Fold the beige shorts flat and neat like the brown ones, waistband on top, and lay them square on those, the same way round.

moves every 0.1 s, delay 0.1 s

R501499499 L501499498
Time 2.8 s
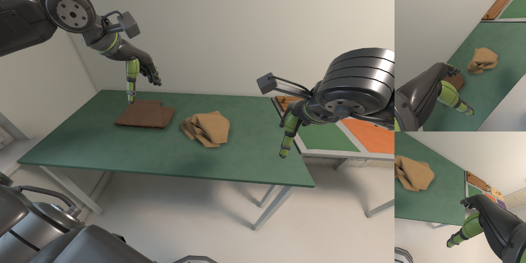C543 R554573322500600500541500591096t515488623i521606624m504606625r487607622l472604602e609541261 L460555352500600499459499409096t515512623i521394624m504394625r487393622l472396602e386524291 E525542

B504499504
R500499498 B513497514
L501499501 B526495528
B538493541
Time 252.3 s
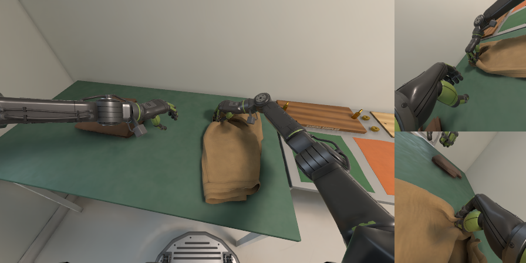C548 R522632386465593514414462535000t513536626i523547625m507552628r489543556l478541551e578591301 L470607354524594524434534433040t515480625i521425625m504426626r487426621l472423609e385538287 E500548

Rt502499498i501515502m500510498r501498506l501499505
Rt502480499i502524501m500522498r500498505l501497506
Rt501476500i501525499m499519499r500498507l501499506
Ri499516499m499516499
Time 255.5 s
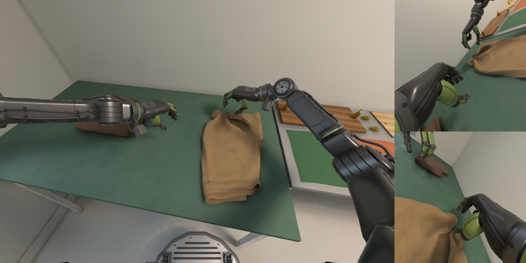C548 R536610383471593520423464553047t515515624i524578625m506578625r490540566l478539560e597584293 L470607354524594524434534433040t515480625i521425625m504426626r487426621l472423609e385538287 E500548

R515489496500506499500
R512491497500504500500
R509493498500503500500
hold
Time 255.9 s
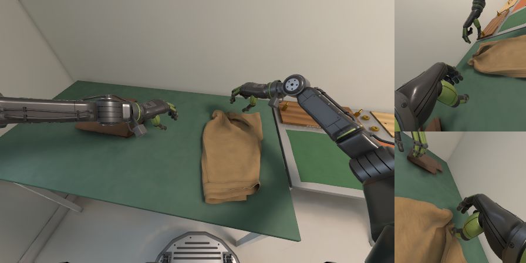C548 R542606382473594522427466559047t515515624i524578625m506578625r490540566l478539560e603581290 L470607354524594524434534433040t515480625i521425625m504426626r487426621l472423609e385537287 E500548

hold
R500499499
hold
R500499499t500505500i500495500m500495500
R499500501500499500500
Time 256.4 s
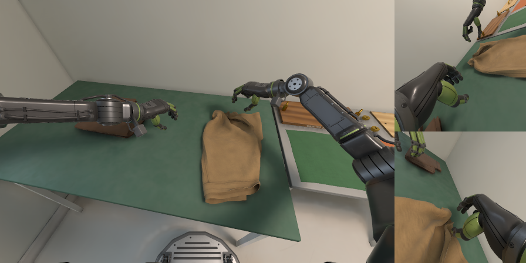C548 R543605382474594522428466560047t515516624i524577625m506577625r490540566l478539560e604580290 L470607354524594524434534433040t515480625i521425625m504426626r487426621l472423609e385537287 E500548

R497503505i500494500m500495500
R495505508499498499500t500504500i500495500m500495500
R494507510499497499500
R494509511500496499500t500504500
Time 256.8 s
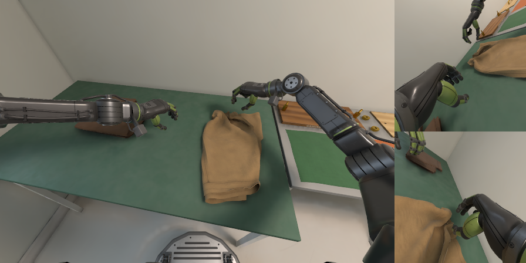C548 R542607384474594520426467559034t515521624i524570626m506570625r490540566l478539560e601581292 L470607354524594524434534433040t515480625i521425625m504426626r487426621l472423609e385537287 E500548

R495511511500496499500t500502500i499498500m500499500
R495511511500496499500t500507499i499496499m500496499r500500499l501501498
R495511510500496499500t500501500i500501500m501500500r500500501l501500500
R496512509499497499500i500502500m500501500r500500501
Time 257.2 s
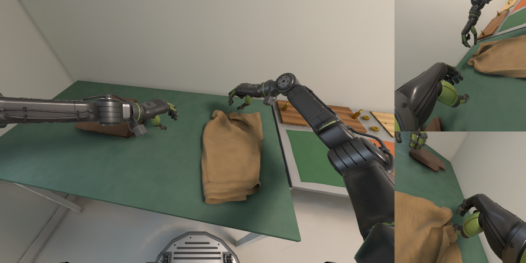C548 R540612390474595518422468554025t515527624i523566625m506567625r490540565l479539559e593582297 L470607354524594524434534433040t515480625i521425625m504426626r487426621l472423609e385537287 E500548

R497513508499497499500l500500501
R497514506500497499500
R498514505
R499513504
